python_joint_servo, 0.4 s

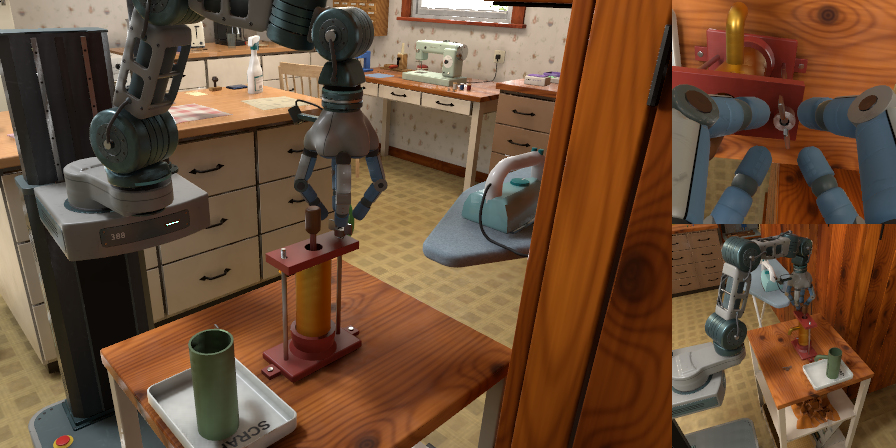R joints -9 -19 18 89 -1 73 -26, 574 218 246, 0 0 -100, 57 82 0, 37, tips 0 -28 157, 27 0 158, 0 29 158, -27 0 157. Torso joints 586. Camera 1190 -279 564, -72 57 -40, 62 79 2
arm.servo_j([-0.162, -0.332, 0.308, 1.558, -0.013, 1.276, -0.459])
arm.gripper.move(0.037)
arm.move_thumb(0.000, -0.028, 0.157)
arm.move_index(0.027, 0.000, 0.158)
arm.move_middle(0.000, 0.029, 0.158)
arm.move_ring(-0.027, 0.000, 0.157)
torso.move(0.586)

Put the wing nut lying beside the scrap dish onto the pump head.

arm.servo_j([-0.167, -0.363, 0.139, 1.662, -0.007, 1.342, -0.415])
arm.gripper.move(0.036)
arm.move_thumb(0.000, -0.027, 0.157)
arm.move_middle(0.000, 0.028, 0.158)
arm.move_ring(-0.028, 0.000, 0.157)
